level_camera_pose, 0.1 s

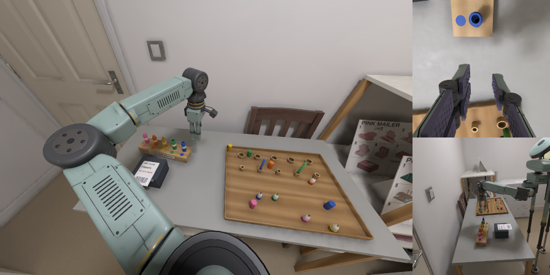R -40 416 481, -1 100 0, 28 0 96, 28. Base. Camera 581, 0 67 74, 100 0 0
R490604370499600500528500596028 B500500500

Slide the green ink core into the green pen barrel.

R503604367500600500528500596028
